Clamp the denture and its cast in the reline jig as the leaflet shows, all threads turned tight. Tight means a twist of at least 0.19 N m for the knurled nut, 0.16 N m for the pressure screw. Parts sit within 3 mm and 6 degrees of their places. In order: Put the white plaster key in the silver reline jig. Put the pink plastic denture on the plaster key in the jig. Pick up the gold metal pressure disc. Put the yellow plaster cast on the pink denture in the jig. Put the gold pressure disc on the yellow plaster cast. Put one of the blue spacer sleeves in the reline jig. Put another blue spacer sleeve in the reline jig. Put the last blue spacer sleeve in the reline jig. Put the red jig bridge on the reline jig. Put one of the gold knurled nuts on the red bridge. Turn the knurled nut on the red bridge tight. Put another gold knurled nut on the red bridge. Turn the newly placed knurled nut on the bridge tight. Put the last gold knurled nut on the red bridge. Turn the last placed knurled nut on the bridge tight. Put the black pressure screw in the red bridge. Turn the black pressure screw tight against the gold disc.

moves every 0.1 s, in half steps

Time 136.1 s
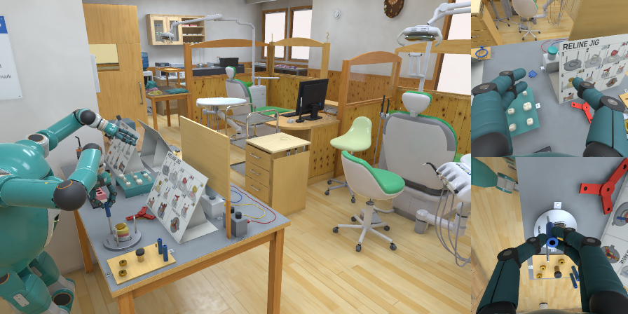C520 R363663556505600503579494561005t500489645i512510646m488512646e370614481 L373622647580557516524495403073t500546645i512455647m488456647e287604700

hold
R502502502
R503502504
R503502504
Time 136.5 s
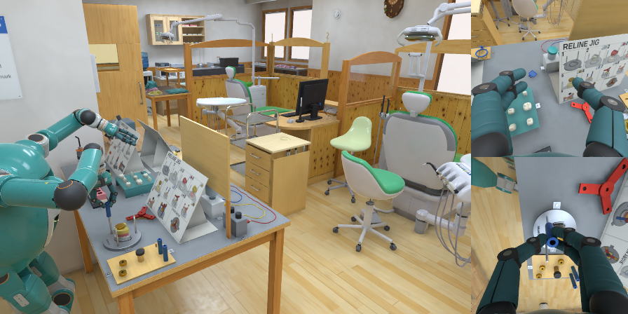C520 R364663556505600503579494560005t500489645i512510646m488512646e370614481 L373622647580557516524495403073t500546645i512455647m488456647e287604700

R499502504
hold
R496500503
R496500503
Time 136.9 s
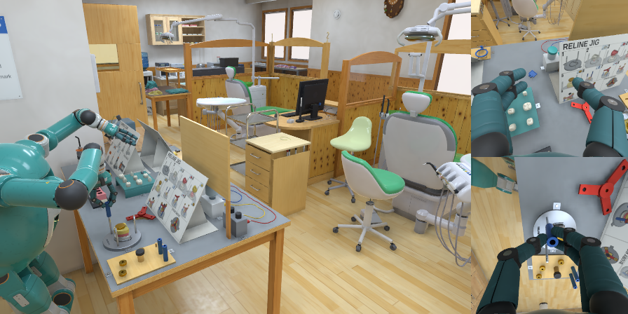C520 R363663557505600503579494560005t500489645i512510646m488512646e370614482 L373622647580557516524495403073t500546645i512455647m488456647e287604700

R496502501
R496502499
R495500497
R497500496
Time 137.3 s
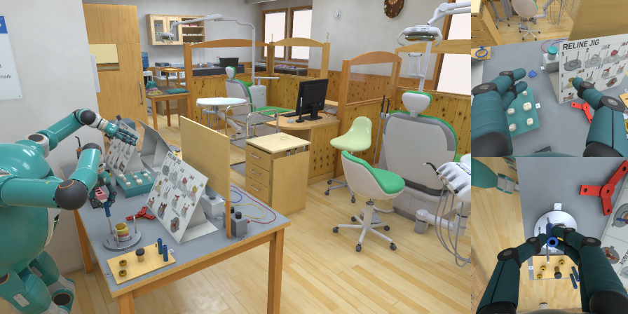C520 R363663557505600503579494561005t500489645i512510646m488512646e370614482 L373622647580557516523495403073t500546645i512455647m488456647e287604700

R501502496
R503502495
hold
R504502497
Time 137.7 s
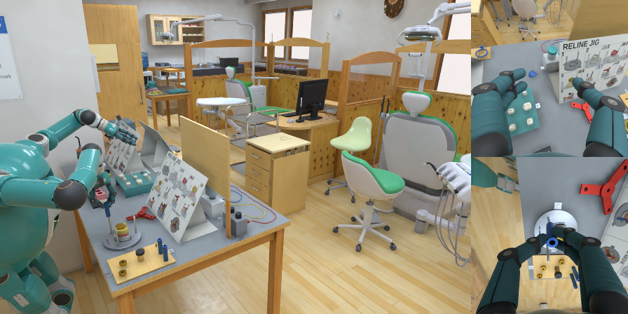C520 R363663556505600503579494561005t500489645i512510646m488512646e370614481 L373622647580557516523495403073t500546645i512455647m488456647e287604700

R506502497
R506502499
R503502504
R499498506
